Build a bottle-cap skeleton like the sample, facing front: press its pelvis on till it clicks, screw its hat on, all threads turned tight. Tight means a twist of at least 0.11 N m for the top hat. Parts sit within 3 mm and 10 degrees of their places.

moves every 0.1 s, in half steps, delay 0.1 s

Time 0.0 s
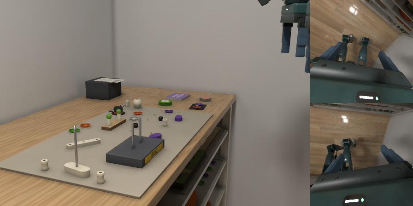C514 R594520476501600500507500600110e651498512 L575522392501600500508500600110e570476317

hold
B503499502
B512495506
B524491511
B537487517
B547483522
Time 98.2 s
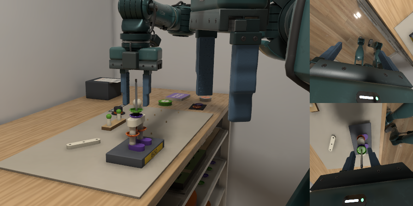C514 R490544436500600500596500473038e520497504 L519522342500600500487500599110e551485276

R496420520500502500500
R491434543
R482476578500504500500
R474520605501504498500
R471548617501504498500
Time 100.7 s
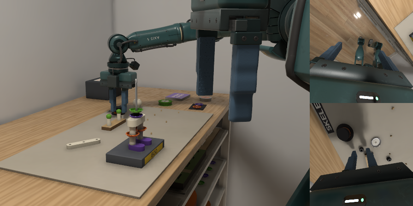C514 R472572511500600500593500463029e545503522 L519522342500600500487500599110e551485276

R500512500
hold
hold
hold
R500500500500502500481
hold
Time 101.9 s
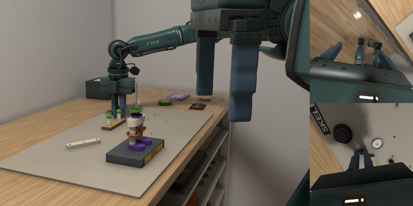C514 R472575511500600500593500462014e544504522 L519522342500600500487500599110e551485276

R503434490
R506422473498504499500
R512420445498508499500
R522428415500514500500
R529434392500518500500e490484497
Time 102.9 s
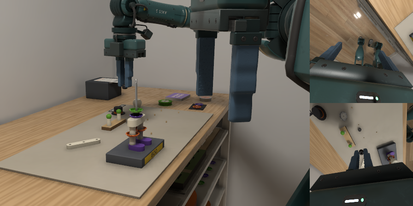C514 R480542476500600500584500445014e541497521 L519522342500600500487500599110e551485276

R529438385501518498500e440470457
R527442389501518498500
R524454401498516499500
R522472415498514499500
R517486436498512499500
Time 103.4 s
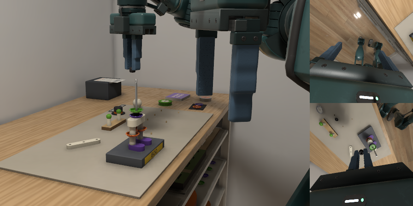C514 R488526445500600500573500432014e524490507 L519522342500600500487500599110e551484276

R512494453500508500500
R507498471500504500500
R503500482
hold
R501500498
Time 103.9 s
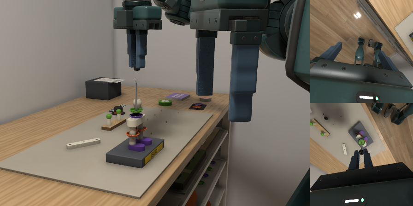C514 R491524436500600500570500428014e520489503 L519522342500600500487500599110e551485276

hold
hold
R498512501
R496522501
R496524501
R498518499
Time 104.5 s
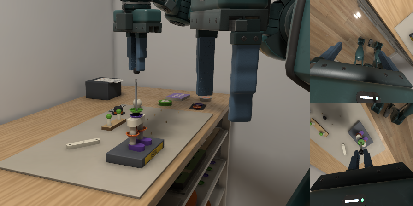C514 R490527436500600500570500428014e520490503 L519522342500600500487500599110e551485276

R500514500
R500512500
R500508500
hold
hold
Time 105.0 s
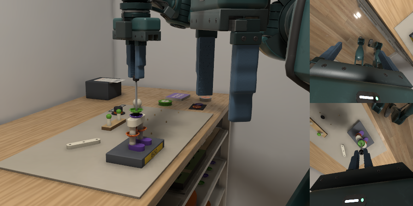C514 R490530436500600500570500428014e520491503 L519522342500600500487500599110e551485276

hold
R498518499
R498540499500502500500
R500554500
R500558500
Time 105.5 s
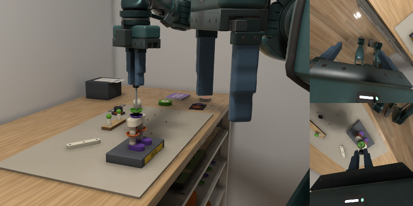C514 R490537436500600500569500428014e520494504 L519522342500600500487500599110e551485276

R500554500
R500546500
R500534500
R500522500e501504502
R500510500e501498502
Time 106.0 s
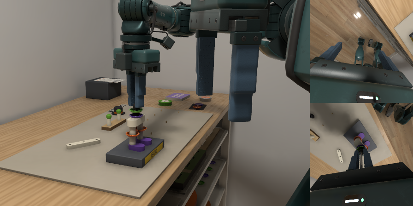C514 R490548436500600500569500428014e521498504 L519522342500600500487500599110e551484276

Re500498500
hold
hold
R500500500500500500510
R500500500500500500507
hold
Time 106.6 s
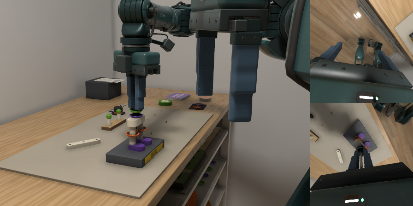C514 R490548436500600500569500428016e521498505 L519522342500600500487500599110e551484276

hold
R500496500
R500474500
R500450500
R500428500
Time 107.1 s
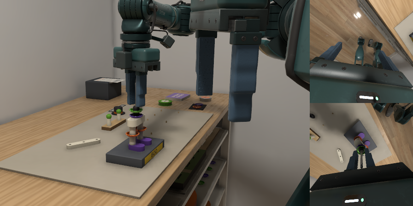C514 R490545436500600500569500428021e521497504 L519522342500600500487500599110e551484276

R501420504500500500524
R499424523
R498440549
R493478584
R490516608
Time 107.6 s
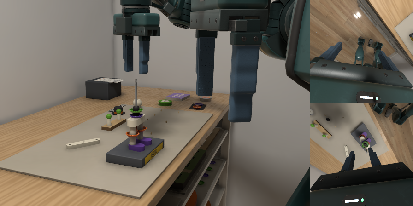C514 R489527443500600500569500428045e523491506 L519522341500600500487500599110e551484276

R490548614
R490564608
R491572604
R491574604
R491574604
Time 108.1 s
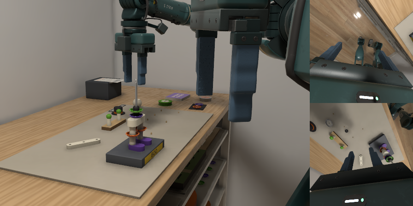C514 R487541471500600500569500428045e540497520 L519522342500600500487500599110e551484276

R491574604
R492572602
R493568598
R493560586
R494552574
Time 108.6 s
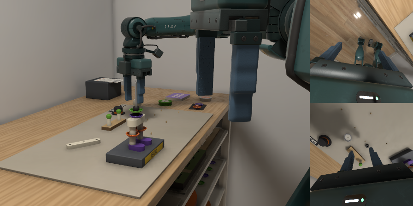C514 R485560498500600500569499428045e554500526 L519522342500600500487500599110e551484276

R496538555
R497528539
R497516522
R498510512
hold
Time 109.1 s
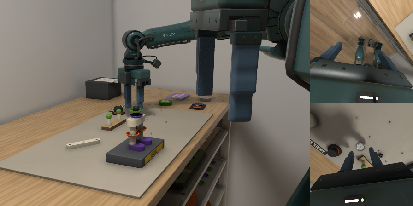C514 R484568509500600500569500428045e556501527 L519522342500600500487500599110e551484276

hold
hold
hold
R500520500
R499540502
R500542500
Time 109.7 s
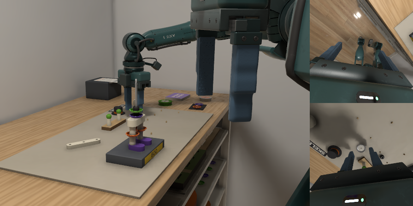C514 R484571509500600500569500428045e556501527 L519522342500600500487500599110e551484276

R500530500
R500514500
hold
hold
R500500500500500500481
hold
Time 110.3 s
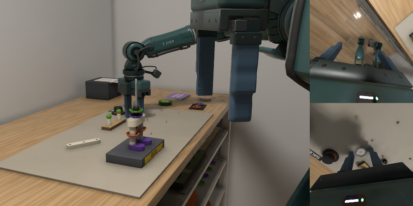C514 R484576509500600500569500428045e555502527 L519522342500600500487500599110e551484276

hold
hold
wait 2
R500496500500500500493
R501476496500500500504
R503454484
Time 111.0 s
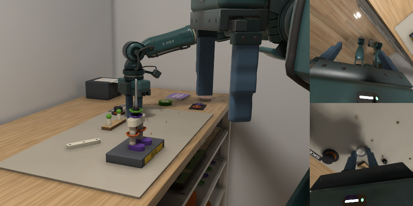C514 R484576509500600500569500428030e555502527 L519522342500600500487500599110e551484276

R505436456
R506426426
R509424409
R511426401e471490491 Le499500502
R512428399e462488488
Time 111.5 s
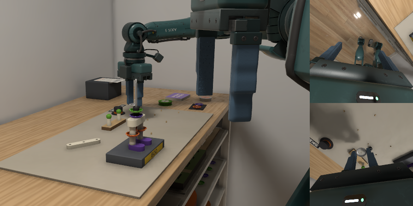C514 R486558493500600500569500428030e553500526 L519522342500600500487500599110e551484276

R510426399e453488482
R510428399e447488475
R510428399e440480469
R512428399
R511428401
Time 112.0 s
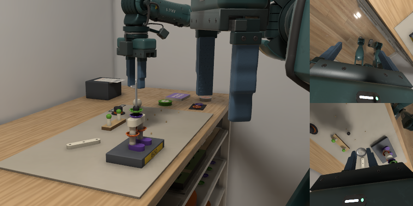C514 R489539467500600500569501428030e539495519 L519522342500600500487500599110e551485276

R510438405
R510450411
R509470423
R507488435
R504498453
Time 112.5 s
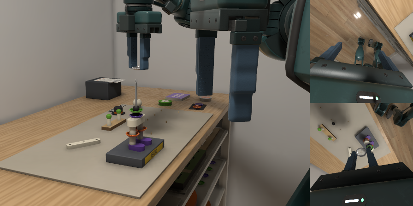C514 R491526446500600501569501428030e526491509 L519522342500600500487500599110e551484276

R502498467
R501498482
R501500490
hold
hold
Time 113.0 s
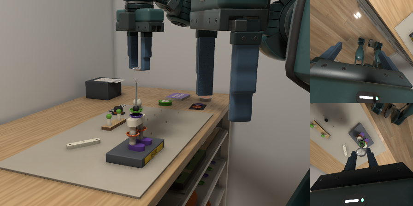C514 R492526438500600500569500428030e521490504 L519522342500600500487500599110e551484276

hold
R494510494
R487520488
R489522488
R495518494
R500516500
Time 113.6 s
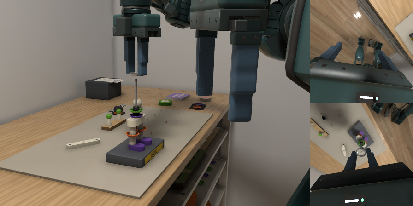C514 R490529436500600500569500428030e520491503 L519522342500600500487500599110e551484276

R499514502
R500508500
hold
hold
hold
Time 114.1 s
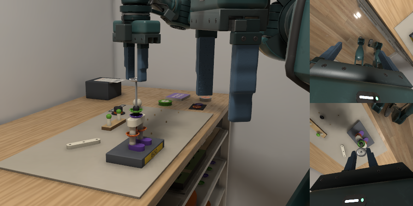C514 R490532436500600500569500428030e520492503 L519522342500600500487500599110e551484276

R500524500
R500548500
R499560502e505516506
R498558499
R498544499
